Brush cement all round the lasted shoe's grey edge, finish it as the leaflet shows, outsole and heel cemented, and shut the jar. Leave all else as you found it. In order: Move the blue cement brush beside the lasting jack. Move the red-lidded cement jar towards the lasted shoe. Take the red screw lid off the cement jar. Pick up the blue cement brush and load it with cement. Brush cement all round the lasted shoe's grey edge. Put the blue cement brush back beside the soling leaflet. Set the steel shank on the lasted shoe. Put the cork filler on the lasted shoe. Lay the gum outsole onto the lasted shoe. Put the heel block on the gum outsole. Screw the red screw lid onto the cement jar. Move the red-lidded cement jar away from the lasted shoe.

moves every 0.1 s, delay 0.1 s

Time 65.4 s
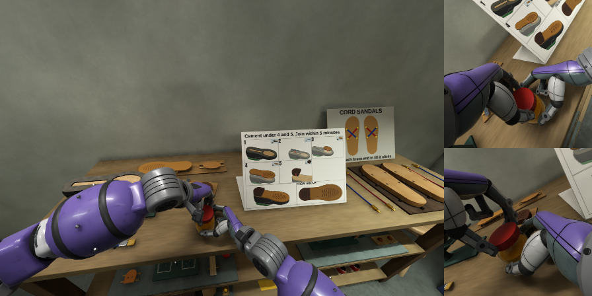C531 R486617328411544512513500599056t516510624i524582625m506582626r490543556e575607242 L484604328500600500464500407048t526485624i522420625m505425625r490457556e407569273

L502500500501452501500t496454483e538514516
L501500500501452501500
L501500500500453501500e541504518
L502500500499457501500t499454483i499525494e528470530
L502500501500461501500e519440538
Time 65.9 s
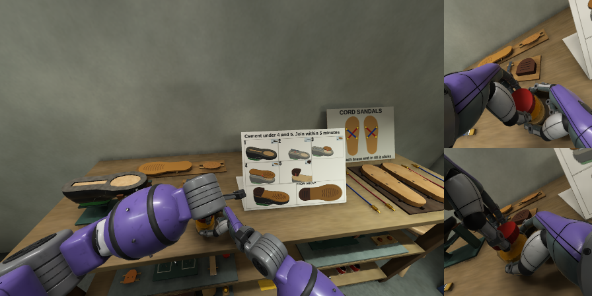C531 R486618328411544512513500599056t516511624i524582625m506582626r490543556e575607242 L485605328501600500547499412049t518485624i523421625m505423625r490457556e425576280

L499500501500465501500e518439532
L498500500500468501500e520453522
L498499500500477501500e517472512
L499499501500488501500
Rt503547485m500476493
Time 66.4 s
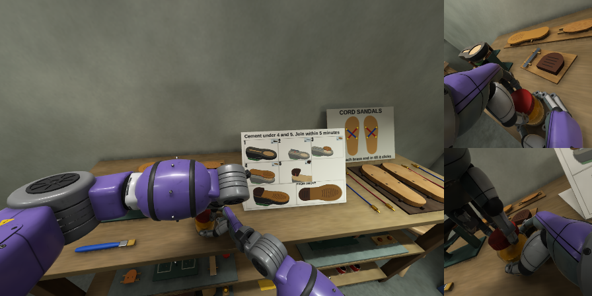C531 R485618328411544512513500599056t516510624i524582626m506582626r490543556e574607242 L485605328500600501585500447049t514485624i524421625m505422625r490457556e434552294

hold
hold
Lt503473494i498513498m500513497
Lt500497500i500501500m500501500
Lt500501500i500499500m500499500
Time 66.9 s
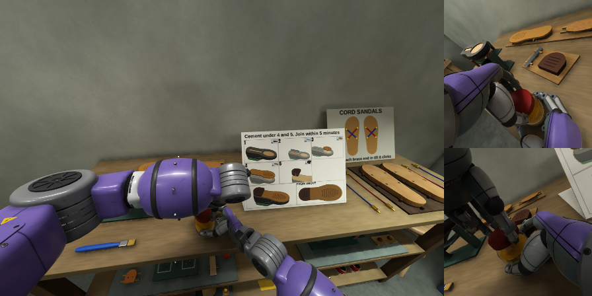C531 R485618328411544512513500599056t516511624i524582626m506582626r490543556e574607242 L485605328500600501585500448050t514486624i524421625m505422625r490457556e435551294

Lt500501500i500498500m500498500
Lt501500500i500498500m500498500
Lt501501500i500497500m500497500
Lt501507499i500493500m500493500r500501503
Lt502509500i500490500m501490500r500502506
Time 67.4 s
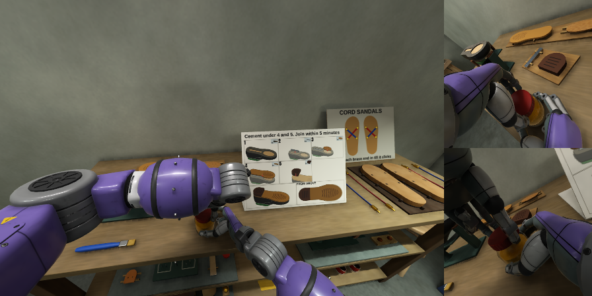C531 R485618328411544512513500599056t515510624i524582626m506582626r490543556e574607242 L485604328500600501585501448057t513490624i524418625m505419625r490457556e435551294

Lt502507500i500494500m501494500r500503507
Lt501501501i500499500m501498500r500502506
L500501499499503500500t500501500i500499500m500498500r500501504e497494501
L500501499499511500500m500498500e492488501
L500500499500522500500t500501500
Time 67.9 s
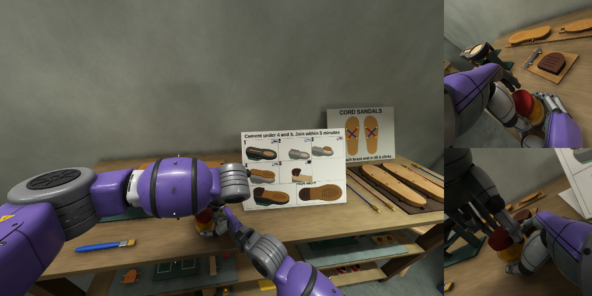C531 R485618328411544512513500599056t515510624i524582626m506582626r490543556e574607242 L485604328500600500584500445072t515497624i524411626m506410625r490460565e435550294

L500499500500533500500r500500501
L500500499500542500500e467486491
L500500500500549500500t500499500
L500499500500552499500e458485482
L500500500499553499500
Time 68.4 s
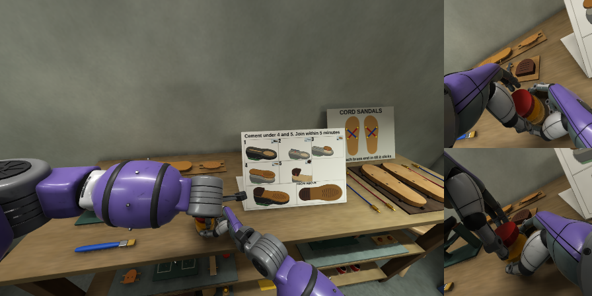C531 R485618328411544512513500599056t515510624i524582626m506582626r490543556e574607242 L485604328499600500528500404073t515498624i524410625m506409625r490460566e421543291

L500500499499554499500e460486477
L499500499500554500500
L499499500500552499500
L500499501500544499500e488483491
L500499501500538499500
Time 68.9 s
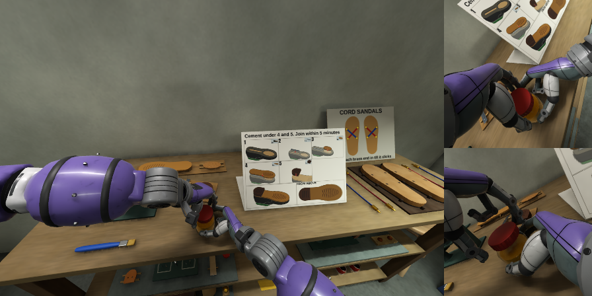C531 R485618328411544512513500599056t515510624i524582626m506582626r490543556e575607242 L485605327499600500439499421073t515497624i524410625m506409625r490460566e404536281

L499500501499535499500
L499500502499533499500
L500499502500533499500e502516502
L501500501500534500500t500497500i500502500m500503500e503533502
L500501500500542500500t500495500i500505500m500505500e513542507
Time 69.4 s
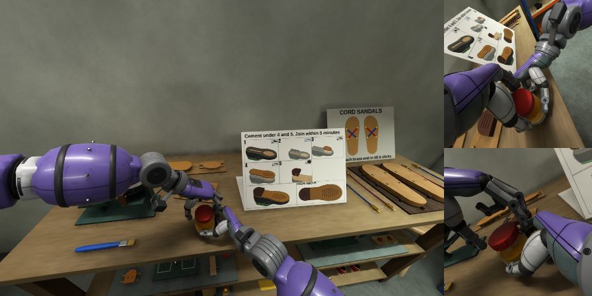C531 R485618328411544512513500599056t515510624i524582626m506582626r490543556e574607242 L485604328499600500404500471073t515497624i524410625m506409625r490460566e404533281

L500500500500547500500t500495500m500505500
L500500500500543499500t500495500i500505500m500505500
L501500500500533500500t500495500i500505500m500505500
L501500500500518501500i500505500m500505500
Lt500496500i500505500m500505500
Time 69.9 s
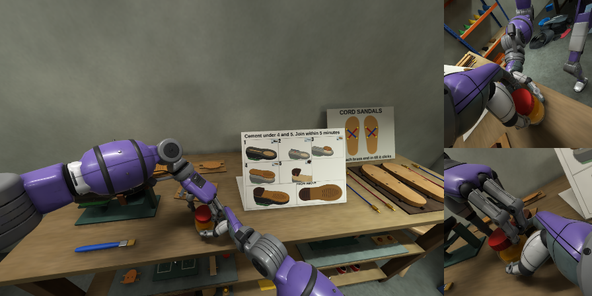C531 R485618328411544512513500599056t515510624i524582626m506582626r490543556e574607242 L485604328501600500408500538058t515490624i524417625m506417625r490460566e414547286

Lt500496500i500505500m500505500
L499500500500500500500t500501500i499500500m500502500
Lt501484498i499508499m500508498r500500499
Lt502466492i498516497m500516495r500500497
Lt504453485i498524495m499522493
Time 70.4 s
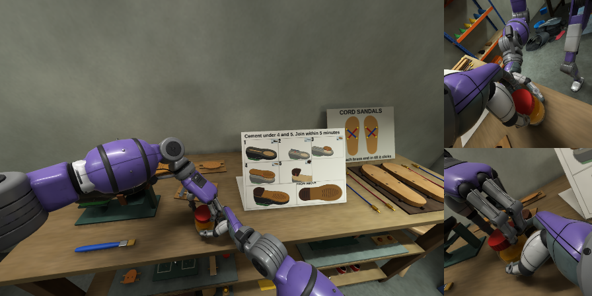C531 R485618328411544512513500599056t515510624i524582626m506582626r490543556e574607242 L485604328500600500408500540052t516487624i524420625m506420625r490460565e415547287

L500500500t504455485r500500497
Lt504454484i498526494m500525492r500500497
Lm500525492
Lr500500497
Lr500499497
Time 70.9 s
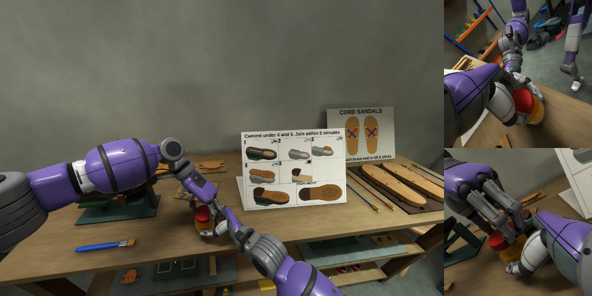C531 R485618328411544512513500599056t515510624i524582626m506582626r490543556e574607242 L485604328500600500408500540049t516485624i525421625m506421625r490460561e415547287

L500500500500499500500
L500500500500491500500
L500500500500480500500r500499498e484495492
L499500500500467500500
L499500500500458500500
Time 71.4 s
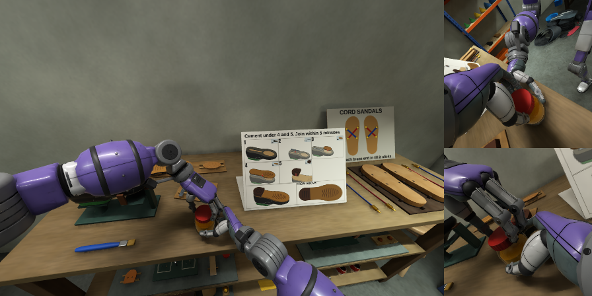C531 R485617328411544512513500599056t515510624i524582626m506582626r490543556e574607242 L485604328499600500402499522049t515485624i525422625m506421625r490458557e412546286

L499500500500457500500r500499499e477484485
L499500500501460500500
L499500500501462500500
L500501500500462499500e493495495
L500501500500462499500
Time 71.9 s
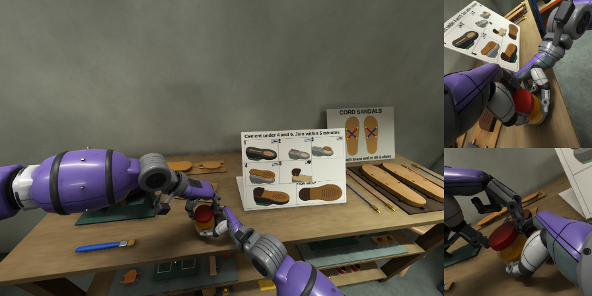C531 R485618328411544512513500599056t515510624i524582626m506582626r490543556e574607242 L485604328499600500413499451049t515485624i525422625m506421625r490457556e402539279

L500500500500459500500
L500500501500453500500
L500500501500449500500
L500500501501447500500e528515518
L500500501501446501500
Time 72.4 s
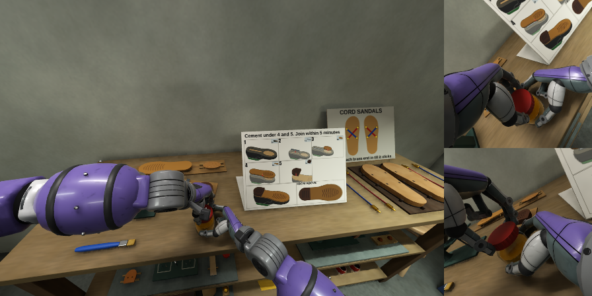C531 R485617328411544512513500599056t515510624i524582626m506582626r490543556e575607242 L485604328500600499475500403049t515486624i525422625m506421625r490457556e405544281

L500500501500446501500e542513522
L500500500500447501500
L500501500500447501500e546500520
L500501499500451501500e543485519
L500500500500460501500e536480515
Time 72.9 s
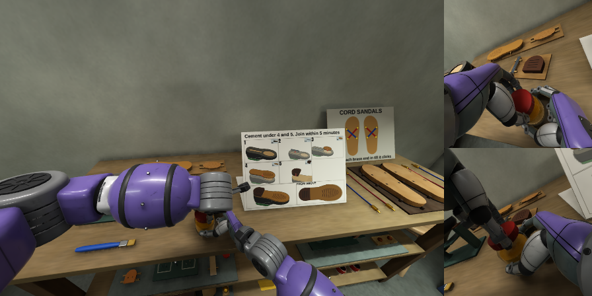C531 R485618328411544512513500599056t515510624i524582626m506582626r490543556e574607242 L485604328501600501564500423049t515486624i525422625m506422625r490457556e425550291

L500499500499473501500e524484509
L500497500499486501500e514486505
L500495500
Rt505548485i497474494 L500493500e501488501
L500491500e500486501
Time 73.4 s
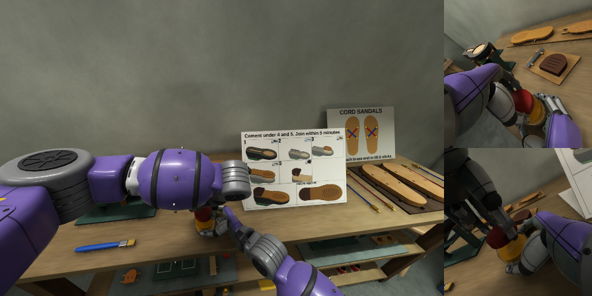C531 R485617328411544512513500599056t515510624i524582626m506582626r490543556e574607242 L485603328500600500586501449049t515486624i525422625m506422625r490457556e436542296

L500489500e500484501
L500490499e499488500
Le500494500
hold
hold
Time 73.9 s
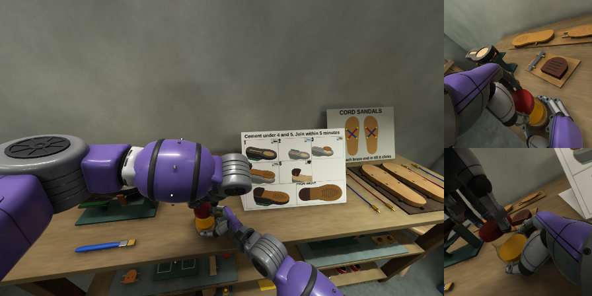C531 R485618328411544512513500599056t515510624i523582625m506582626r490543556e574607242 L485599328499600500586501448049t515486624i525422625m506422625r490457556e436536296

hold
Rt502528495i498486498m500486497
Rt500503500i500499500m500499500 Lt506453483m500523493
Rt500499500i500501500m500501500
Rt500499500i500501500m500501500
Rt500499500i500502500m500502500
Rt500498500i500502500m500502500
Rt500492500i500508500m500508500r500499503
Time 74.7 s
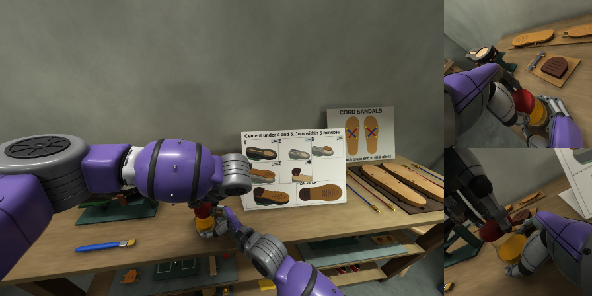C531 R485618328411544512513500599063t515507624i523584625m506585626r490543556e574607242 L485599328499600500586501448049t516486625i525422625m507421625r490457556e436536296

Rt500490500i500512500m500512500r500498506
Rt500488500i500516500m500515500r500498508
Ri500510500
Ri500503499m500504499r500500504
Rt500500501i500498500m500499499r500500502
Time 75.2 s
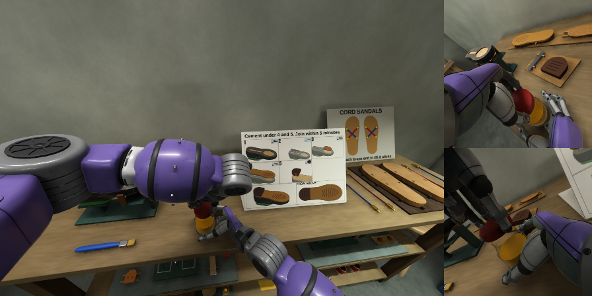C531 R485618328411544512513500599093t515494624i524601626m506601626r490540564e574607242 L485599328499600500586501448049t516486625i525422625m507421625r490457556e436536296

hold
Rt500501500r500500501
hold
hold
hold
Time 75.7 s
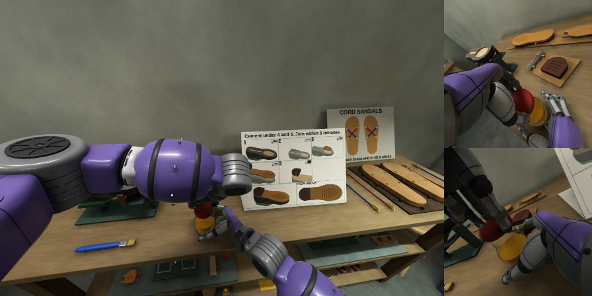C531 R485618328411544512513500599090t515494624i524600626m506599625r490540566e574607242 L485599328499600500586501448049t516486625i525422625m507421625r490457556e436536296

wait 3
R502499500
R506497499
R513494498
R521490497
R527485497501499499500
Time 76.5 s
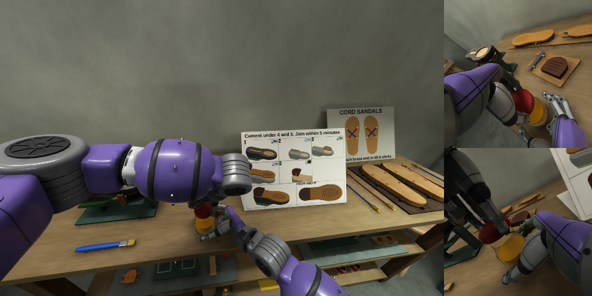C531 R488616327411544512514500599090t515494624i524600626m506599625r490540566e577606241 L485599328499600500586501448049t516486625i525422625m507421625r490457556e436536296

R532479499502498497500
R531471504505497492500
R524463511510494485500
R517455518515491478500
R511451523518490473500
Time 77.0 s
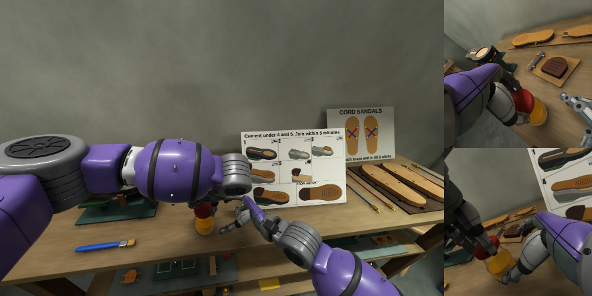C531 R503604329416553512508491599090t515494624i524600626m506599625r490540566e593597246 L485599328499600500586501448049t516486625i525422625m507421625r490457556e436536296

R508448525519490469500 L500499500
R506445527520490465500 L500497500e500493500
R506444528520491464500 L500495500e500490500
R505450525518493467500 L500496500
R503461518514495475500 L500498500
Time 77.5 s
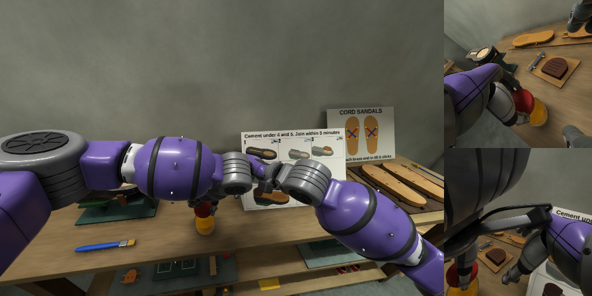C531 R509578342455586525477462589090t515494624i524600626m506599625r490540566e597577274 L485597328500600500586501449049t516486625i525422625m507421625r490457556e436533296

R500475508507497486500
R500493502502500495500
hold
hold
R504500498 L493500499499504501500t504453483i496525494
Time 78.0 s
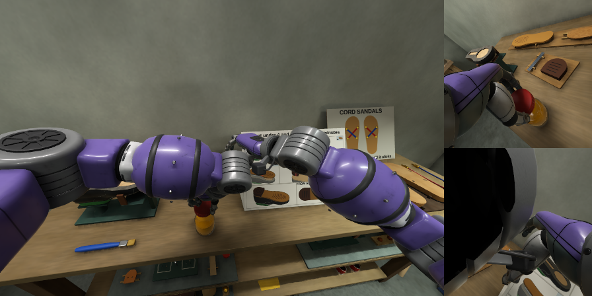C531 R511568348474590535463458583090t515494624i524600626m506599625r490540566e594569284 L485597328500600501585500448049t516486625i525422625m507421625r490457556e436533296

R511500497 L486500499499510501500e481487495
R525500494 L476500498499518500500e468479490
R536500492e535484473 L469500497500525500500e456481484
R545500489 L462505495499532500500e442492475
R549499489 L459512494499537500500e434502466
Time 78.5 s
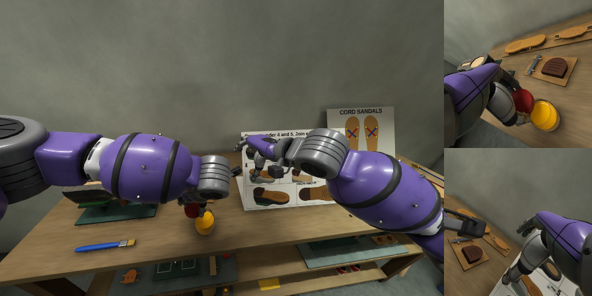C531 R520568345474590535463458583090t515494624i524600626m506599625r490540566e603566277 L476597327499600500571500429049t516486625i523422625m506422625r490457556e424527292

R551499488 L463522495499537500500e439509463
R550501488 L471529496500533500500e455512467
R548499489 L480532498500524500500e470513476
R542500491 L487533498500515500500e483515486
R530500493 L492529499500508499500e494515494
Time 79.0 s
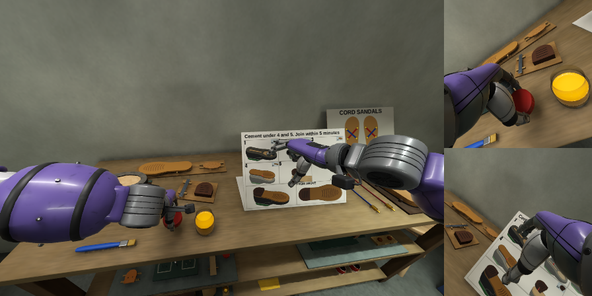C531 R546568339474590535463457583090t515494624i524600626m506599625r490540566e623543252 L459609325499600499519500402049t516486625i523422625m506422625r490457556e399531277

R518499496 L496522500
R509500498 L498515501t503453483i498525494
L500510501
L500505500
hold
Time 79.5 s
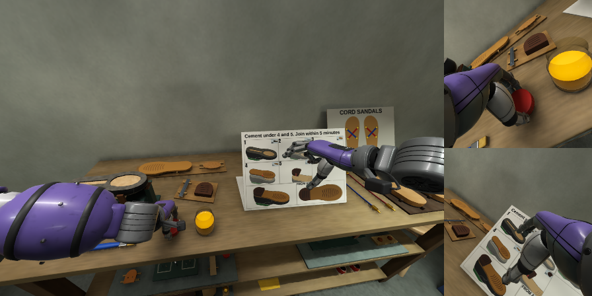C531 R555568337474590535464458583090t515494624i524600626m506599625r490540566e625526244 L457619325499600499512499401049t515486624i524422625m506421625r490457556e397537275

hold
hold
L500501500
L501503500
L501505500
L501506501
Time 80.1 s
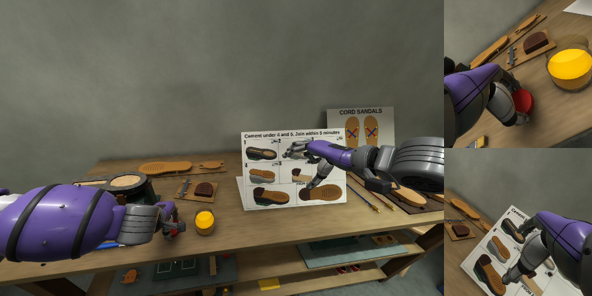C531 R555568337474590535463458583090t515494624i524600626m506599625r490540566e625527244 L457620325499600499512500401049t514486624i524422625m506421625r490457556e397537275

L500506501
L500505501501500499500
L500500500500500500500t503470493i498515498m500515497
Lt501495500i500503500m500503500
Lt500501500i500499500m500499500
